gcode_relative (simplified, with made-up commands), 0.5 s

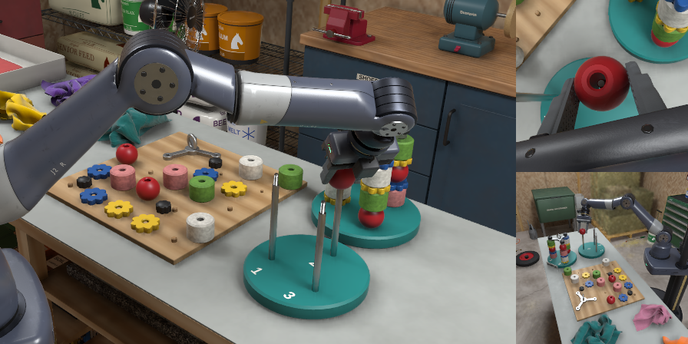R 678 -83 197, 12 59 -80, 98 -20 0, 49. Base. Camera 49 -909 719, 43 78 -45, 88 -47 4

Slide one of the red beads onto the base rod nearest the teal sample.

G91 G1 X0.4 Y0.3 Z-99.8 A0.0 B0.0 C0.0 S39.6
